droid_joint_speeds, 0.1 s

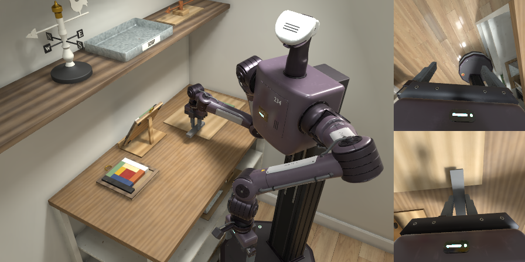R joints -17 -6 52 121 30 -109 69, 188 -494 75, -1 0 -100, -50 86 0, 26. L joints -49 131 30 116 -55 12 147, 424 286 174, 0 0 -100, 0 -100 0, 110. Torso joints 790. Base. Camera 845 831 1152, -36 -72 -60, -89 45 0

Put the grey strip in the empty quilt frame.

[0.03, 0.31, -0.89, -0.07, -0.04, 0.00, 0.88, 0.85, 0.00, -0.01, 0.00, 0.00, 0.00, 0.00, 0.00, 0.00, 0.000, 0.000, 0.000, 0.00]
